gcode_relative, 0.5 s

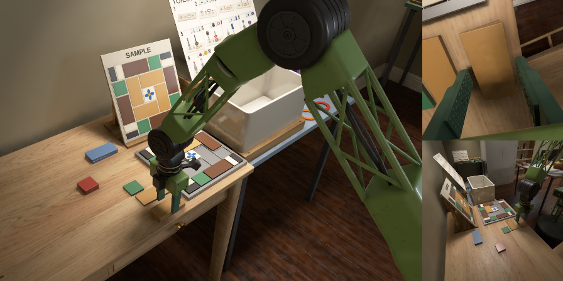R 808 93 25, 0 0 -100, -100 8 0, 53. Base. Camera 242 667 890, 48 -63 -61, -74 -66 10

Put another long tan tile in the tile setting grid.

G91 G1 X-0.4 Y0.1 Z-5.6 A0.0 B0.2 C0.0 S53.4
